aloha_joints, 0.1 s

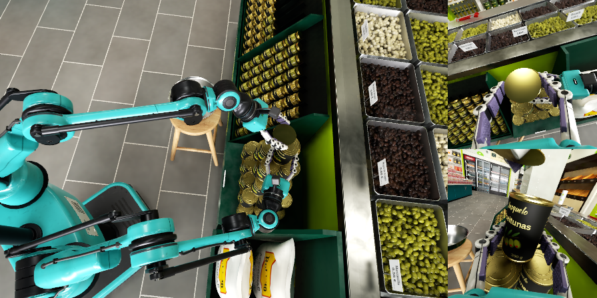R joints 26 62 139 84 58 93, 814 -316 868, 84 53 -9, 53 -85 0, 70. L joints -26 53 95 26 44 146, 801 -280 991, 51 -58 -63, -75 -66 0, 75. Torso joints 26. Camera 390 -405 1759, 27 25 -93, 77 -63 6
[-0.450, 0.924, 1.664, 0.450, 0.774, 2.543, 0.64, 0.448, 1.081, 2.419, 1.470, 1.013, 1.618, 0.60, 0.026]

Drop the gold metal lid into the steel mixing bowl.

[-0.449, 0.922, 1.662, 0.450, 0.776, 2.543, 0.59, 0.448, 1.080, 2.418, 1.469, 1.013, 1.620, 0.57, 0.026]
